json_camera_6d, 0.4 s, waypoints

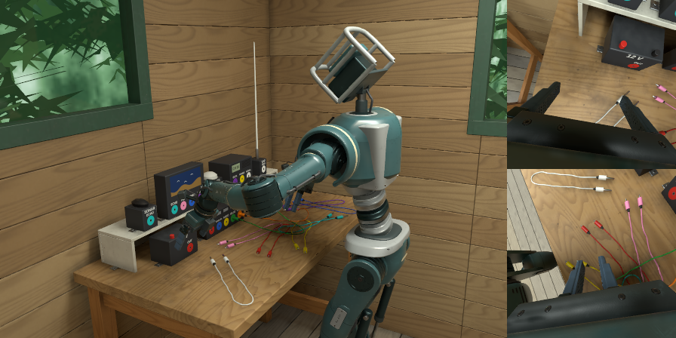R 138 145 1723, -34 94 -11, -70 -17 69, 27. L -201 225 1477, -39 77 50, 55 -24 80, 110. Base. Camera 1559, -3 -97 -26
{"right": {"position": [0.138, 0.145, 1.723], "rotation": [-0.631, -0.309, -0.711, -0.699, -0.171, 0.695], "gripper": 0.027}, "left": {"position": [-0.201, 0.225, 1.477], "rotation": [-0.740, -0.586, 0.331, 0.549, -0.241, 0.800], "gripper": 0.110}, "base": [0.000, 0.000, 0.000]}

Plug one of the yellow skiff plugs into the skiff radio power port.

{"right": {"position": [0.181, 0.187, 1.669], "rotation": [-0.250, -0.259, -0.933, -0.962, -0.046, 0.270], "gripper": 0.027}, "left": {"position": [-0.201, 0.225, 1.477], "rotation": [-0.740, -0.586, 0.331, 0.549, -0.242, 0.800], "gripper": 0.110}, "base": [0.000, 0.000, 0.000]}
